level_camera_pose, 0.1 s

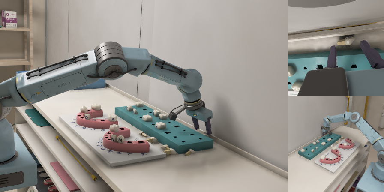R 231 429 1336, 28 94 19, 56 0 -83, 56. Base. Camera 471, 1 23 97, 100 -6 0
R558607584528594519556500417056 B500500500

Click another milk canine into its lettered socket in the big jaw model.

R559611585528594520557501418056
